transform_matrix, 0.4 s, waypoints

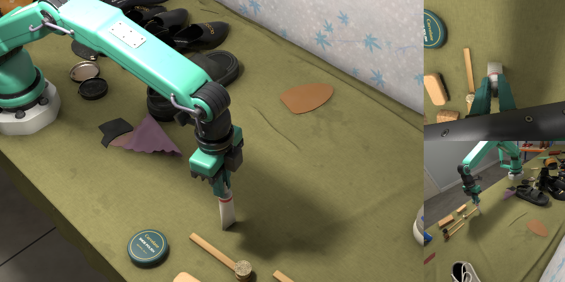R 614 113 121, 1 0 -100, -29 96 0, 13. Camera 1246 -366 1065, -56 42 -72, 67 74 -9
matrix: -0.958 -0.287 0.011 0.614 -0.287 0.958 0.002 0.113 -0.011 -0.001 -1.000 0.121; gripper: 0.013

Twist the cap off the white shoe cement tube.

matrix: -0.323 -0.946 0.002 0.616 -0.946 0.323 0.000 0.110 -0.001 -0.002 -1.000 0.118; gripper: 0.000
